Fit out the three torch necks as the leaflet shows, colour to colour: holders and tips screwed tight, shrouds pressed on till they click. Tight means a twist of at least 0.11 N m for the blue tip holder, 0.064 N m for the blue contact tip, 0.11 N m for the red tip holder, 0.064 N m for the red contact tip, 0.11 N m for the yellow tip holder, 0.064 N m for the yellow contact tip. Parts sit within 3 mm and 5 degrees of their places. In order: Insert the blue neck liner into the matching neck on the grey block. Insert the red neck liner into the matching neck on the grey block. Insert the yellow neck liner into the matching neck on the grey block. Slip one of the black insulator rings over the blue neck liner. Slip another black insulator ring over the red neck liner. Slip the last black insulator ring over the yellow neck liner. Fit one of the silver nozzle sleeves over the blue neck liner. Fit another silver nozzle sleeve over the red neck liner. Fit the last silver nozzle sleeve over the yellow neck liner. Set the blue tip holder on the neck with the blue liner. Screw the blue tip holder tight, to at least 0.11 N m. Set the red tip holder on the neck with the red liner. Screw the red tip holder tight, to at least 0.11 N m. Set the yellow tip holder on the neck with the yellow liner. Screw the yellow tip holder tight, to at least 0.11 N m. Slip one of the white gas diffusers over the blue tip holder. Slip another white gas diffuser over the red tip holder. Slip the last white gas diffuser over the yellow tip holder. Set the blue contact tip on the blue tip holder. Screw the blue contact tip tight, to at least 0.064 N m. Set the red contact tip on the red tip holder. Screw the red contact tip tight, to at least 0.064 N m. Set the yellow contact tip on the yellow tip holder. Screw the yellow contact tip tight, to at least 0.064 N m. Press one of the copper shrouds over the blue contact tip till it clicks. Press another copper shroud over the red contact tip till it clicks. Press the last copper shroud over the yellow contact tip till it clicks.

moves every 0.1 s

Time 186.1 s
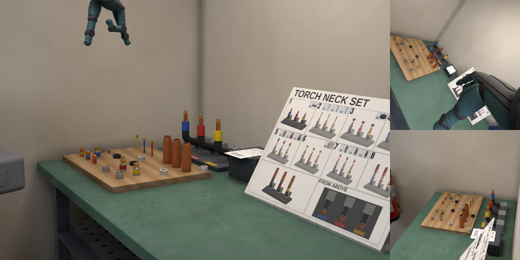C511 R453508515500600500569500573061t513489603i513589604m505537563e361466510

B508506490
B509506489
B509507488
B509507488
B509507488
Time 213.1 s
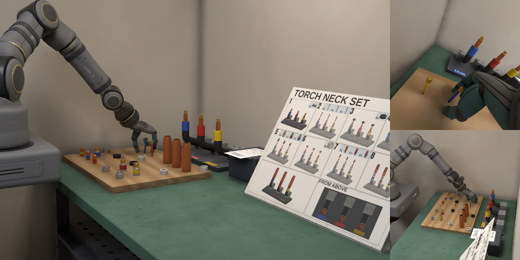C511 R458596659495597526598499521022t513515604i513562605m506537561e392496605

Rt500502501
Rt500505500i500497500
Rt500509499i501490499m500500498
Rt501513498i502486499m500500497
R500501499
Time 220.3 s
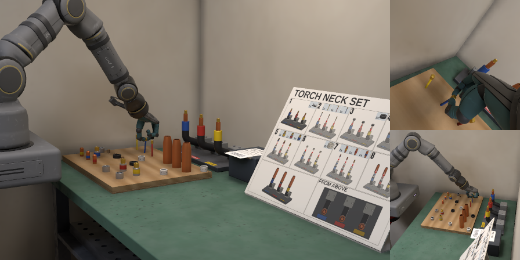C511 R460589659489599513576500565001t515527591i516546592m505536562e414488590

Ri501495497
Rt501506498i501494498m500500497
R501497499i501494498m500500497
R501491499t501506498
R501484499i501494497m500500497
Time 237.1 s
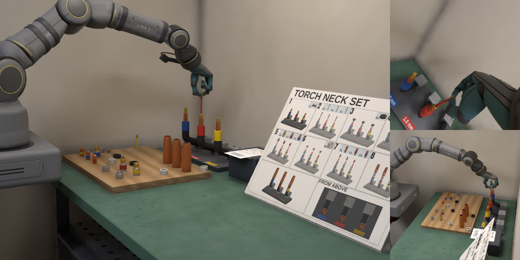C511 R504552651504600504577494564001t514528590i516544592m506538553e418492591

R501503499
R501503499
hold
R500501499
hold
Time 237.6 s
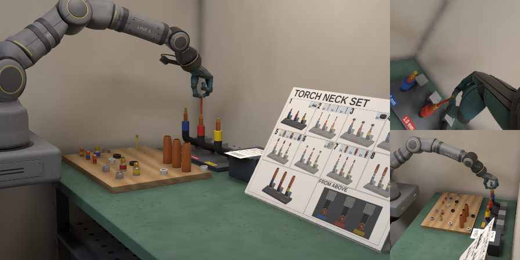C511 R504553651504600504577494564001t514528590i516544592m506538553e418492591

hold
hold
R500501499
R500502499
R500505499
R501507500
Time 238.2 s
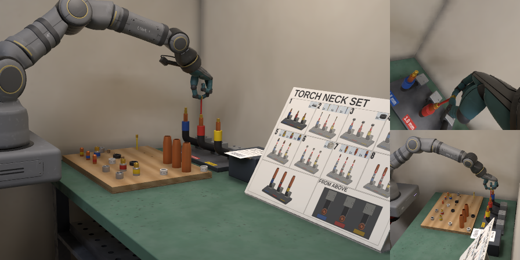C511 R504554651504600504577494564001t514528591i516544592m506538553e418492591

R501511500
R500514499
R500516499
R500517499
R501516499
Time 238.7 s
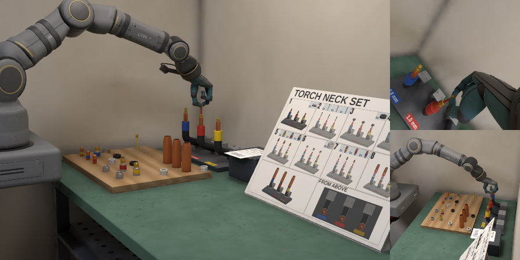C511 R504560651504600504577494564001t514528591i516544592m506538553e419494592

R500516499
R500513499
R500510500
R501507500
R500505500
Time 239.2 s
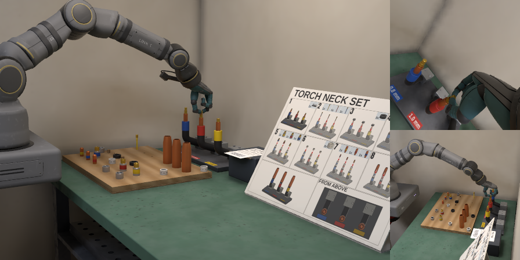C511 R504566651504600504577494564001t514528591i516544592m506538553e420496592

R500503499
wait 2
R500500499t501503499i501497498
R500499499t500499500i500499500
Ri500501500
R500497499t500498500i500502500
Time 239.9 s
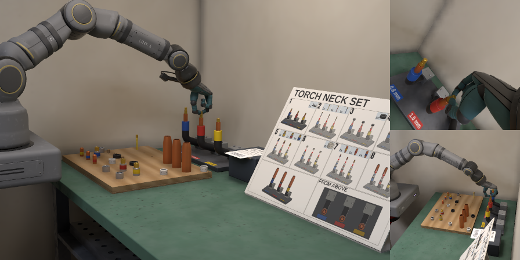C511 R504566651504600504577494564001t514527591i516545592m506538553e420496592

R501490499t500498500i500503500
R499482500t500497500i500503500
R492479503500498500500t499492500i498510499m500499504
R481481507500496500500i498511500m500500505
R464489513499493500500t500496500m500500505
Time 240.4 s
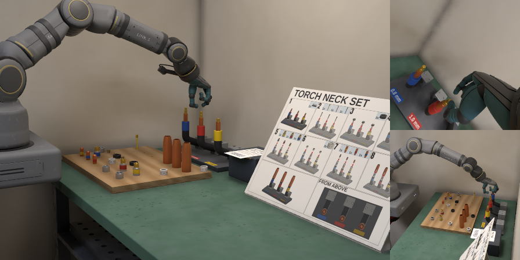C511 R503561652504600504576494564010t514522591i515552592m506538554e418493591

R450496519499491501500m500500505e473481502
R440505523498488501500m500499504
R437511524498487501500m500499504
R437517523498486502500
R438522523498486502500
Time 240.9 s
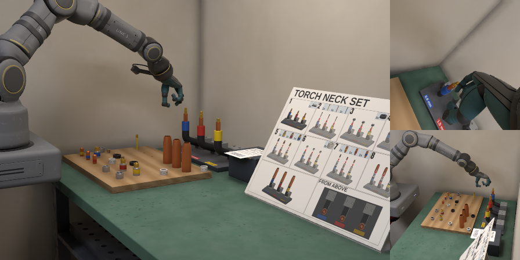C511 R480561660503600503566496575015t514520591i514559592m506537561e407485592

R440527522498486502500
R443533522498487501500
R450540518498490501500
R459545515499493501500
R474542509
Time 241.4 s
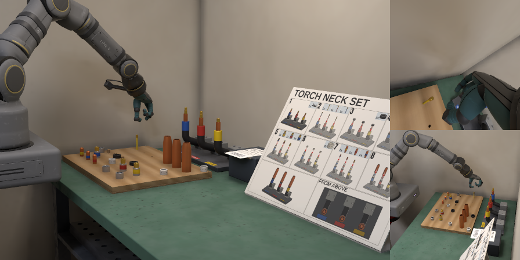C511 R454577670501600500550500586015t514520591i514559592m506537562e403486595

R487534504
R496520501
hold
hold
hold
hold
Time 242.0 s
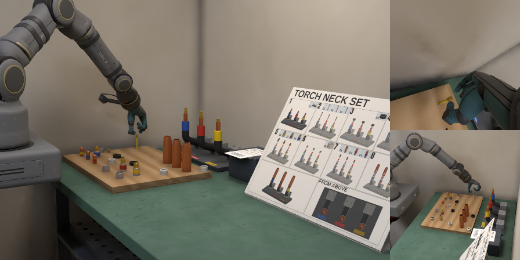C511 R451586671500600500549500587015t514520591i514559592m506537562e405490597

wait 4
R501503500t501505500i501495500
R501507500
R501508500i501494500
R501507500i501495500
Rt500502500i501495500
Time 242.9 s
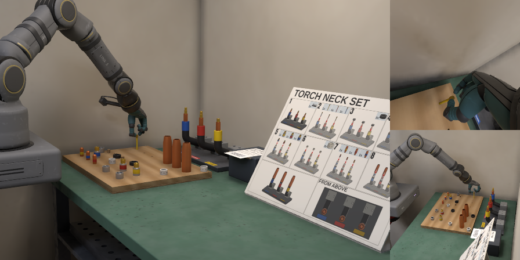C511 R451588672500600500549500587007t515525591i515552592m506537562e407491598

Ri500495500
Rt499502500i500495500
Rt499503500i500495500
Rt500503500i501495500
Rt500504500i501495499
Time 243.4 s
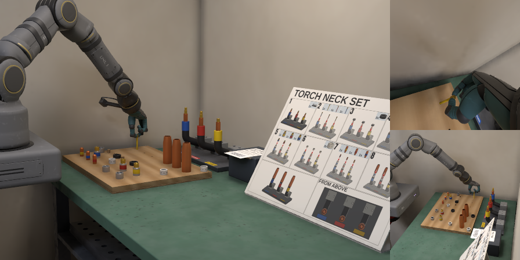C511 R451589672500600500549500587001t514527591i516546592m506537562e407492598

Rt500501499i500498499
Rt501503497i501497497m500500499
Rt501506496i501495496m500500497
R500498499
R500492499t501507498i501494497m500500497
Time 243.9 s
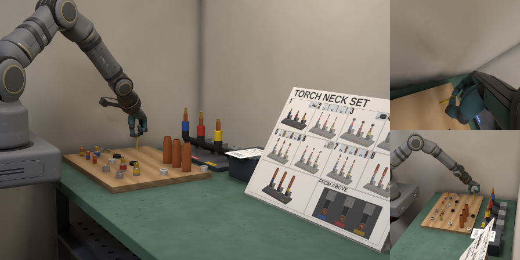C511 R451589672500600500549500587000t515528590i516545591m506537560e407492598

R500484499m500500497
R501474499
R503466497m500500497
R511456493
R520449487500502500500
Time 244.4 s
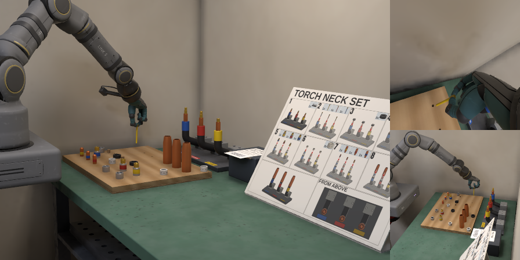C511 R452578671500600500549500587000t515529590i517545592m506537556e403487595

R532447480i500493496m500500498
R540450475499503500500e501486483
R547456470499503501500e507491485
R551462468500504501500m500501498
R554466467500504500500
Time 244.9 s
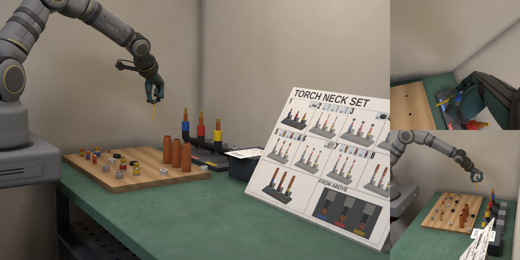C511 R468558661500600500553500585000t515529590i516545592m506537554e404481588

R555470466500504500500
R556473465500503500500
R557476464500503500500
R558479463500503500500
R558483463500503500500
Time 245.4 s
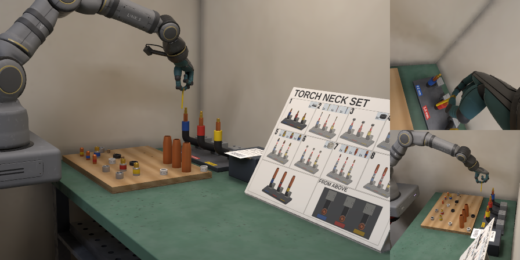C511 R492547646500600500557500582000t515529590i516545592m506538552e414483583

R558488464500503500500
R556492465
R547499470
R536504477
R521508486
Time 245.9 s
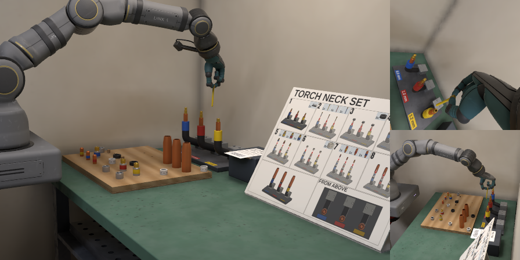C511 R514544632499600500559501581000t515529590i516545592m506538552e429494580

R511508494
R504505498
hold
hold
hold
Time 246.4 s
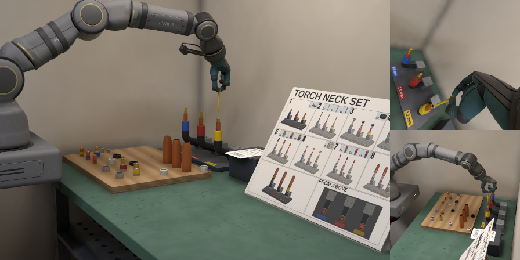C511 R516546631500600500559500581000t515529590i516545592m506538552e431496579

hold
hold
hold
R499500500
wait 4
R500504499502500498500
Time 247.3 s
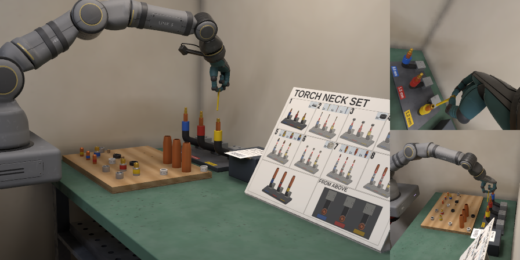C511 R516546631500600500559500581000t515529590i516545592m506538552e431496579

R500508499503500497500
R500512499504500496500
R500512499503500496500
R500511500
R500507499
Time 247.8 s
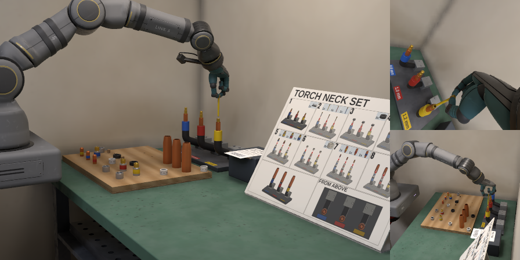C511 R516551631505600504559494581000t515529590i516545592m506538552e429493578

hold
hold
R500500500
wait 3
R500500499
R500501499
R500502499
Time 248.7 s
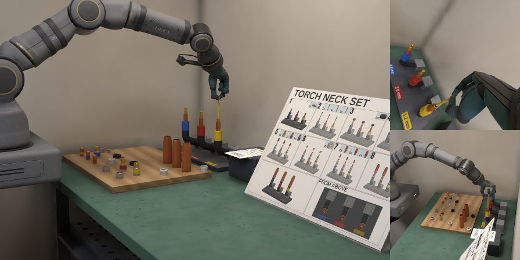C511 R516552631505600504559494581000t515529590i516545592m506538552e429493578

R500502499
R501503499
hold
R501502500
R500501500
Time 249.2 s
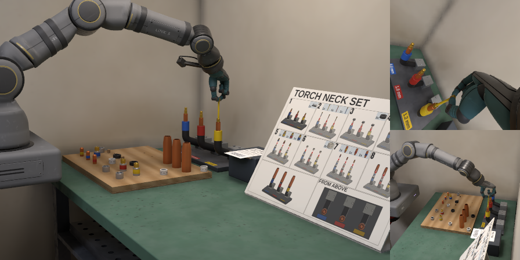C511 R516553631505600504559494581000t515529590i516545592m506538552e429493578

hold
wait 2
R500501499
R500502499
R500505499
R500507500
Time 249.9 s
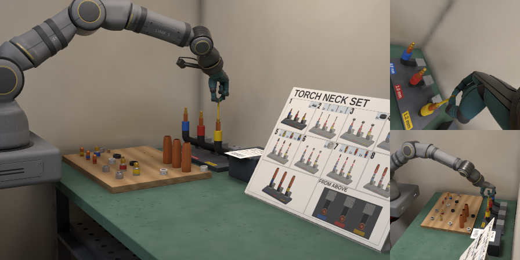C511 R516554631505600504559494581000t515529590i516545592m506538552e429493578

R500511500
R500513500
R500516499
R500517499
R500517499
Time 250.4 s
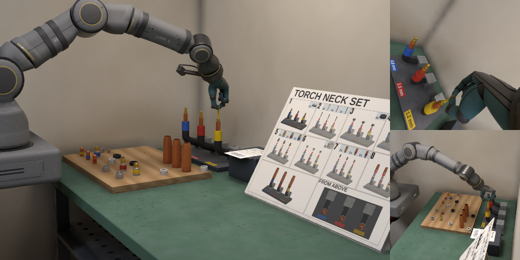C511 R516560631505600504559494581000t515529590i516545592m506538552e430495578

R500516500
R500513500e501504503
R500510500e500503503
R500507500e500503503
R501505499
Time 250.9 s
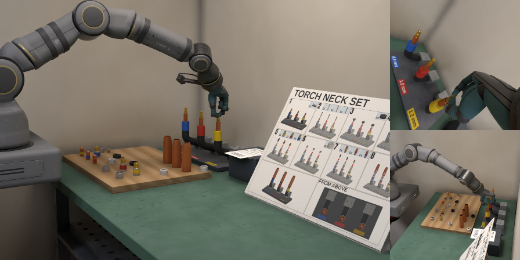C511 R516565631505600504559494581000t515529590i516545592m506538552e431497579

hold
hold
Rt500505498
R500500500
hold
hold
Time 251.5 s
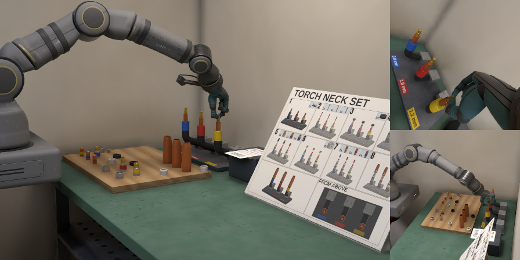C511 R516566631505600504559494581000t515528590i516545592m506538552e431497579

Rt500503501i500498502m500500501
Rt501491510i497513512m500499503
Rt496475515i496533514m500499505
Rt495467512i496539508m500498507
Rt498466505i500529501m499499507
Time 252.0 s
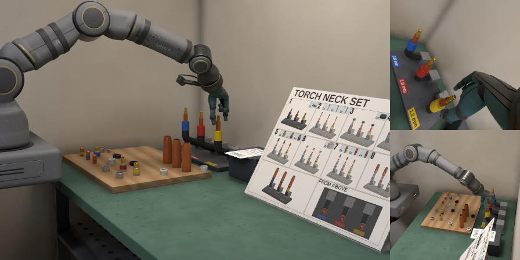C511 R516566631505600504559494581040t511504605i511578606m506536558e431497579

Rt501482499m499500505
Rt502491498i501506499
Rt501495499i501504499
Ri500503499
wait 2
Ri500501500
R500498499t500503501i500491502
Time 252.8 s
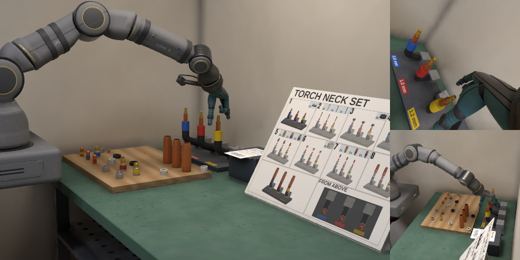C511 R516566631505600504559494581061t513489603i513589604m505537562e431497579

R500490499t500509502i500485502
R500481499t500512501i500484501
R497474499501501500500t500511501i500488500
R491474498501501501500t500510500i500490500
R477479495502502502500t500510500i500495500
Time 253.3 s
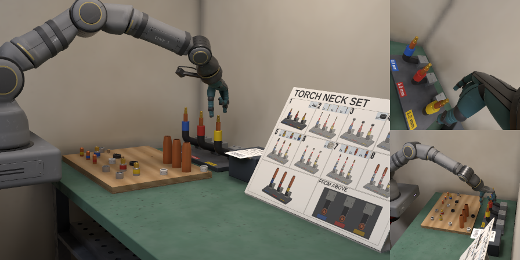C511 R515559631505600505559493580038t513502605i513570605m505537562e429494579

R461487492502502504500t500510500i500496500
R447496489503503505500t500502500i500496500
R440504488503503507500t500504500i501491499m500500498
R437511487503504508500t500501500i500499500m500500501
R437516487503504508500t500502500i500502500
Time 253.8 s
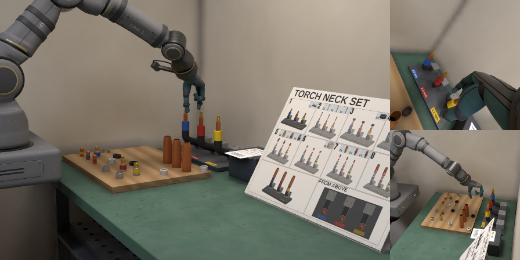C511 R494557627498600509563494577026t513510605i513561605m505537561e417478572

R438520487503504508500t500502499
R440524487504504509500
R442529487504504509500t500501500
R445534488503504508500e489493491
R450541489503504507500
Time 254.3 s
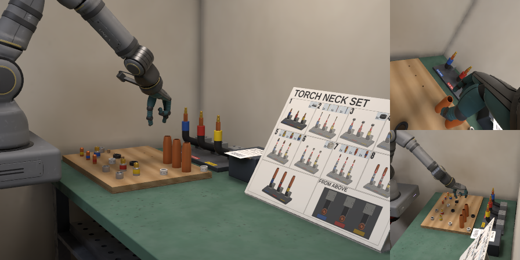C511 R471566623489598515568497573026t513512604i513566605m505537563e408471565

R456546491502504507500
R465551492502503505500
R475552494
R486545496
R495533498
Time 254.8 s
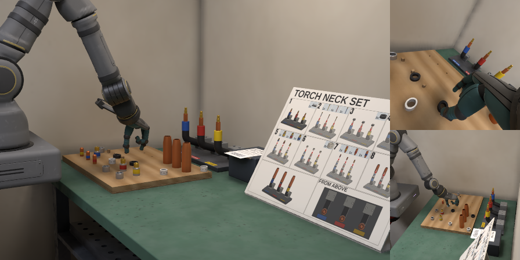C511 R454588620482597518571500570026t513512605i513566605m505537563e413476569

R500518499
R501508499
hold
hold
R500499500500500501500
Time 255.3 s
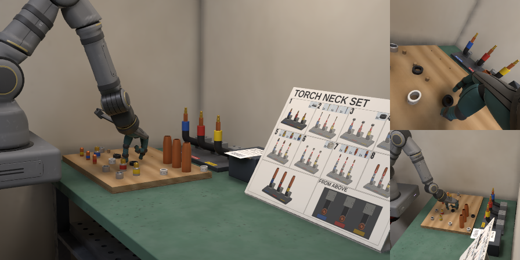C511 R454593619483597518571500570026t513512605i513566605m505537563e416478572

hold
hold
hold
R501504500t500503500i500497500
R501508500t500505500i500495500
R501509500
